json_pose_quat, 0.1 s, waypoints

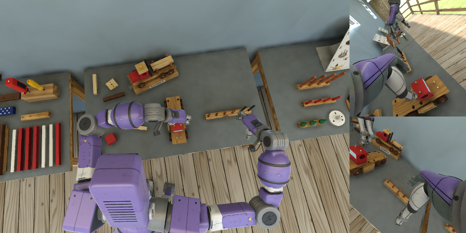R 486 -425 237, 0 0 -100, 88 48 0, 96, tips 15 -12 123, 23 103 125, 6 107 125, -10 40 66. L 466 -108 218, 1 1 -100, -29 96 0, 67, tips 15 -5 125, 24 -88 126, 6 -88 125, -10 -40 66. Base. Camera 253 -126 1181, 24 4 -97, 15 -99 0
{"right": {"position": [0.486, -0.425, 0.237], "rotation": [0.001, 0.510, 0.860, 0.000], "gripper": 0.096, "thumb": [0.015, -0.012, 0.123], "index": [0.023, 0.103, 0.125], "middle": [0.006, 0.107, 0.125], "ring": [-0.010, 0.040, 0.066]}, "left": {"position": [0.466, -0.108, 0.218], "rotation": [0.005, -0.146, 0.989, 0.002], "gripper": 0.067, "thumb": [0.015, -0.005, 0.125], "index": [0.024, -0.088, 0.126], "middle": [0.006, -0.088, 0.125], "ring": [-0.010, -0.040, 0.066]}, "base": [0.000, 0.000, 0.000]}

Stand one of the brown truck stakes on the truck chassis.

{"right": {"position": [0.486, -0.424, 0.237], "rotation": [0.000, 0.511, 0.859, 0.000], "index": [0.023, 0.106, 0.124], "middle": [0.006, 0.106, 0.125]}, "left": {"position": [0.473, -0.100, 0.220], "gripper": 0.068, "thumb": [0.015, -0.006, 0.125], "middle": [0.006, -0.087, 0.125], "ring": [-0.010, -0.040, 0.065]}}
